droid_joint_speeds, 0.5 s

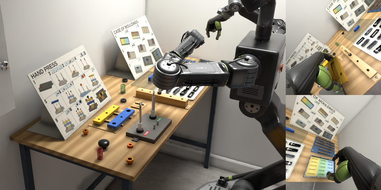R joints 117 98 -84 129 80 -93 48, 343 -421 230, 0 1 -100, 94 -34 -1, 27, tips 15 18 125, 15 75 126, 7 44 74, -10 40 66, -21 39 60. L joints 94 46 -75 139 68 -99 76, 375 130 180, 2 10 -99, -98 17 -1, 90, tips 15 4 124, 24 -101 125, 6 -101 125, -10 -43 56, -22 -42 51. Torso joints 339. Base. Camera -184 1580 828, 39 -81 -43, -90 -44 2

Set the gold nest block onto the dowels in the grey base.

[0.00, 0.00, 0.00, 0.00, 0.00, 0.01, 0.00, 0.72, 0.000, 0.000, 0.000, 0.000, 0.000, 0.000, 0.000, 0.000, 0.000, 0.000, 0.000, 0.000, 0.000, 0.000, 0.000, -0.02, 0.87, 0.22, -0.01, 0.23, 0.19, -0.57, 0.22, 0.000, 0.000, 0.000, 0.000, 0.000, 0.000, 0.000, 0.000, 0.000, 0.000, 0.000, 0.000, 0.000, 0.000, 0.000, 0.001, 0.000, 0.000, 0.000]
